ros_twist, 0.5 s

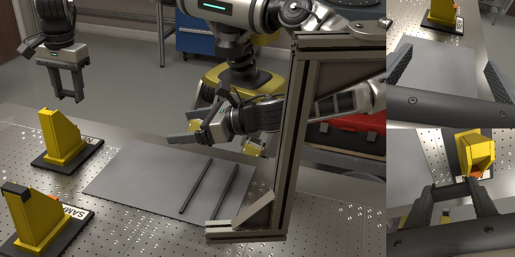R 529 -97 999, 0 0 -100, 35 -94 0, 47. L 404 145 949, 32 -88 -34, -94 -34 0, 100. Base. Camera 959 661 1422, -64 -55 -53, -66 75 0

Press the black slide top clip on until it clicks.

right_twist: {linear: {x: 0.084, y: -0.065, z: -0.027}, angular: {x: 0.00, y: 0.00, z: 0.00}}
right_gripper: {position: 0.037}
left_twist: {linear: {x: 0.000, y: 0.000, z: 0.000}, angular: {x: 0.00, y: 0.00, z: 0.00}}
left_gripper: {position: 0.100}
cmd_vel: {linear: {x: 0.000, y: 0.000}, angular: {z: 0.000}}
